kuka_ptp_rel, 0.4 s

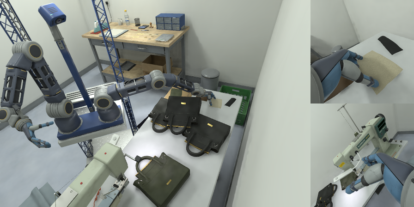R joints 19 -10 -10 142 81 64 -30, 525 -87 1153, 10 97 -23, 93 -17 -32, 81, tips 13 -10 103, 18 89 104, 3 90 105, -11 90 102. L joints 87 77 -7 51 -20 6 76, 213 921 770, 38 34 -86, 67 -75 -1, 52, tips 15 6 105, 14 -82 106, 5 -37 62, -8 -34 55. Torso joints 507. Camera 1159 300 1701, -76 13 -64, 26 96 -12

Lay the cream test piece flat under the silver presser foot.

L: GRIP(12.4)
L: SET_thumb({thumb_x 2.8, thumb_y -30.6, thumb_z 0.3})
L: SET_index({index_x 2.6, index_y 32.5, index_z 0.8})
L: SET_middle({middle_x 1.0, middle_y 0.0, middle_z -2.9})
L: SET_ring({ring_x 0.0, ring_y 0.0, ring_z -1.9})
